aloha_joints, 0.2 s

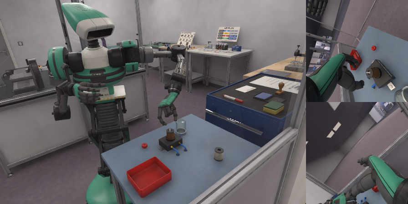R joints 7 10 -20 137 33 -47 73, 420 37 353, 16 99 -4, 98 -15 8, 96, tips 15 -12 123, 21 106 124, 4 106 125, -13 107 122, -28 104 102. L joints 109 96 -119 119 103 -39 -67, 427 333 142, 39 12 -91, -33 94 -2, 50, tips 15 -15 124, 24 -80 126, 6 -79 125, -10 -40 66, -21 -39 60. Torso joints 330. Base. Camera 1204 127 611, -90 15 -41, 20 98 -7
[1.908, 1.678, -2.080, 2.069, 1.806, -0.686, -1.168, 0.52, 0.015, -0.015, 0.124, 0.024, -0.080, 0.126, 0.006, -0.079, 0.125, -0.010, -0.040, 0.066, -0.021, -0.039, 0.060, 0.128, 0.169, -0.349, 2.394, 0.584, -0.827, 1.271, 1.00, 0.015, -0.012, 0.123, 0.021, 0.106, 0.124, 0.004, 0.106, 0.125, -0.013, 0.107, 0.122, -0.028, 0.104, 0.102, 0.330, 0.000, 0.000, 0.000]

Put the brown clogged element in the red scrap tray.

[1.896, 1.659, -2.101, 2.034, 1.890, -0.681, -1.324, 0.52, 0.015, -0.015, 0.125, 0.024, -0.080, 0.125, 0.006, -0.079, 0.125, -0.010, -0.040, 0.066, -0.021, -0.039, 0.060, 0.127, 0.169, -0.349, 2.394, 0.584, -0.827, 1.271, 1.00, 0.015, -0.012, 0.123, 0.021, 0.106, 0.124, 0.004, 0.106, 0.125, -0.013, 0.107, 0.122, -0.028, 0.104, 0.102, 0.330, 0.000, 0.000, 0.000]
